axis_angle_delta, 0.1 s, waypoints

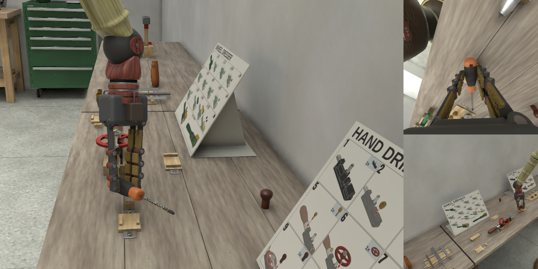R 462 -43 851, -11 -23 -97, 96 23 -16, 32. Base. Camera 174 -823 1255, 49 80 -34, 86 -51 4

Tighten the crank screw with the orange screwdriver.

position: -6.2 1.3 3.0; rotation: -0.17 0.33 0.93 41.8; gripper: 0.1
base: 0.0 -0.1 0.0
